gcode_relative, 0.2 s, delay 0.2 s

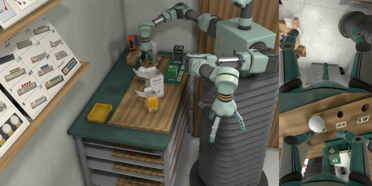R 356 -567 158, -1 0 -100, -99 -14 1, 66, tips 0 -42 147, 35 20 146, -35 20 146. L 424 438 357, 0 0 -100, 0 -100 0, 142, tips 0 82 147, 71 -41 147, -71 -41 147. Base. Camera 1047 1277 1241, -26 -78 -57, -93 36 -6

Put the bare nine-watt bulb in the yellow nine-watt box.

T1 G91 G1 X0.9 Y0.0 Z-0.2 A0.1 B0.0 C-0.3 S68.3
